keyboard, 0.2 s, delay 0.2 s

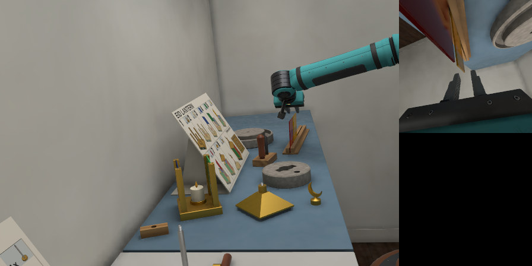R 349 299 1590, 30 58 76, -93 0 37, 25. Camera 445, -3 21 98, 99 13 0

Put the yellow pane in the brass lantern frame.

> f3
